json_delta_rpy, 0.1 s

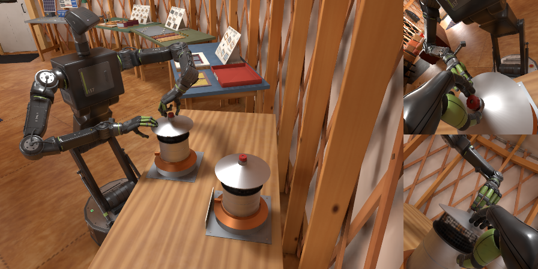R 404 67 238, 44 65 -62, 34 52 78, 70, tips 15 4 124, 21 90 125, 4 90 125, -12 90 122, -28 91 108. L 466 156 313, 1 0 -100, 69 72 1, 38, tips 16 -20 124, 23 -73 125, 6 -73 125, -10 -40 66, -21 -39 59. Base. Camera 1429 -599 943, -60 60 -53, 72 69 -4

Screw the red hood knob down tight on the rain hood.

{"right": {"position": {"x": -0.2, "y": 0.3, "z": 0.1}, "grip": 0.58}, "left": {"position": {"x": 0.0, "y": 0.3, "z": 0.5}, "rotation": {"roll": -0.2, "pitch": 0.0, "yaw": 4.9}}}
